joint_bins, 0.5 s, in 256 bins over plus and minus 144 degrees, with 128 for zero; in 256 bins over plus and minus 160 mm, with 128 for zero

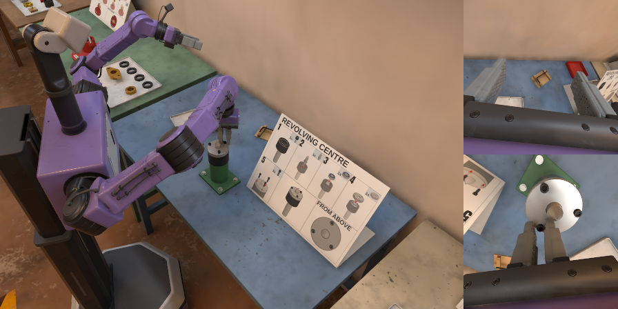R joints 124 4 64 80 101 91 146, 488 46 979, 0 0 -100, -94 34 0, 16. L joints 143 110 73 130 65 72 16, 472 401 1152, 90 -18 -39, -3 -93 35, 94. Torso joints 681. Base. Camera 282 -899 1883, 17 68 -71, 97 -25 -1

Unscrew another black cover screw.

128 128 128 128 128 127 130 0 128 128 128 128 128 128 128 255 128 128 128 128
